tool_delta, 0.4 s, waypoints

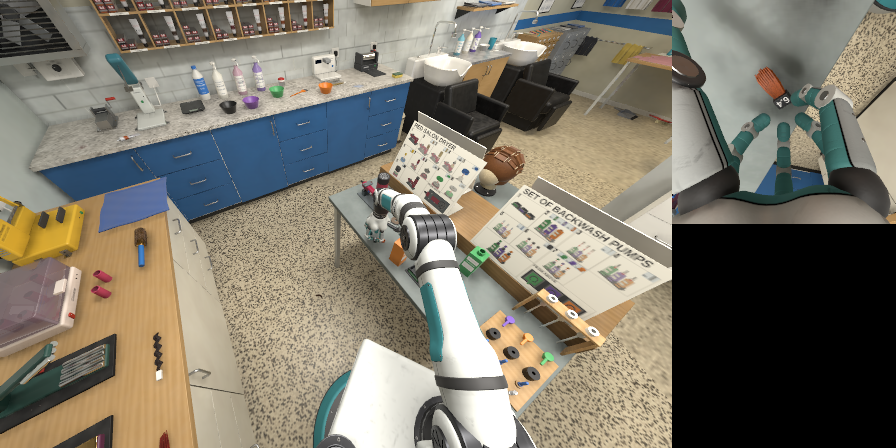R 189 862 647, 0 100 0, -100 0 4, 93, tips 0 -119 127, 26 -8 147, 13 19 147, -14 18 146, -25 -8 146. Base. Head 25 50. Camera 903, 0 77 64, 100 0 0

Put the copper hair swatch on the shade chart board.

R501501511500500500499t500500500i500501500m500501500r500500500l499500499
